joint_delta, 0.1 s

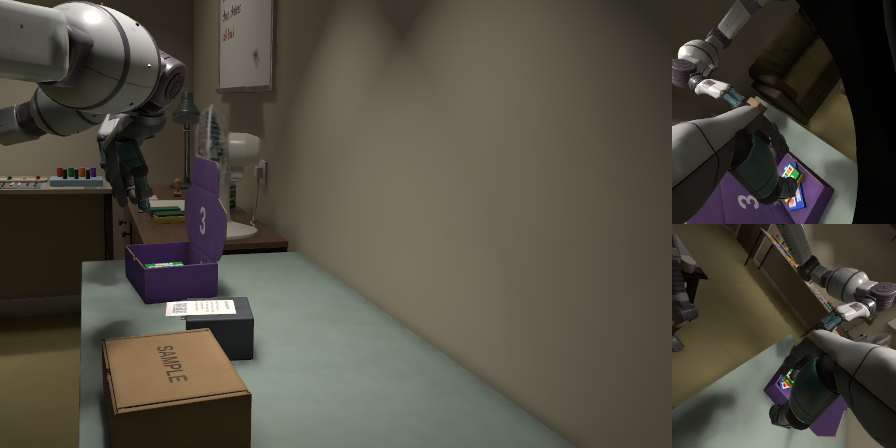R joints 120 56 -95 108 118 -58 -62, 655 -142 242, 16 5 -99, -22 97 1, 53, tips 22 21 153, 30 95 155, 6 95 155. L joints 87 46 -48 97 105 -92 -72, 688 192 242, 15 -6 -99, 44 90 1, 42, tips 21 -26 153, 30 -88 155, 6 -89 154. Torso joints 446. Base. Camera 434 -1321 416, 47 86 -18, 88 -47 4

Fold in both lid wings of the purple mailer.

R496450511423542447381499t500501500i500497500m500499500 L531468493419505442380497t500495500i500504499m500500500 T499 B500500500
